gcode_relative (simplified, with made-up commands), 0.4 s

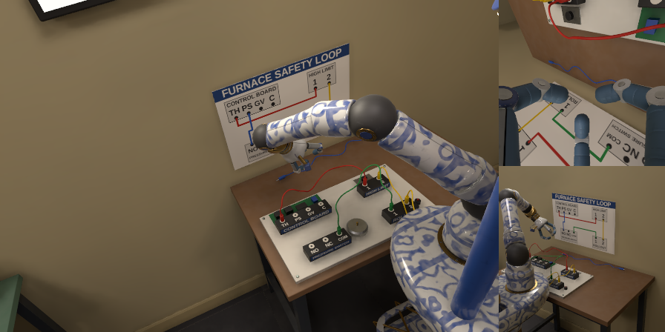R 524 209 215, 26 -63 -73, 56 71 -42, 34, tips 0 -25 133, 21 12 133, -22 13 133. Base. Camera -289 593 947, 76 -16 -63, -35 -92 -19

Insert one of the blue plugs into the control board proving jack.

G91 G1 X47.5 Y-105.4 Z3.3 A-0.8 B8.9 C10.5 S34.1
